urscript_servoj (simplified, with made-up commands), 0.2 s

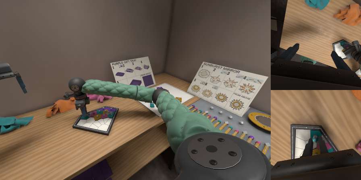R joints 62 50 -59 107 -105 103 -3, 760 -281 45, 0 0 -100, 80 -59 0, 20. L joints 105 25 -89 93 -77 96 -112, 788 -9 294, 0 0 -100, 0 -100 0, 110. Torso joints 547. Base. Camera 126 -69 552, 59 -64 -49, -74 -68 1
right: servoj([1.0812, 0.8649, -1.0288, 1.8593, -1.8356, 1.7948, -0.0575])
right: rq_move(208)
left: servoj([1.8295, 0.4396, -1.5564, 1.6159, -1.3383, 1.6806, -1.9505])
left: rq_move(0)
set_torso([0.547])
set_base([0.000, 0.000, 0.0000])

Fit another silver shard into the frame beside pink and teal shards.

right: servoj([1.0744, 0.9231, -1.0006, 1.8922, -1.8066, 1.8031, -0.0009])
set_base([0.000, 0.000, -0.0001])
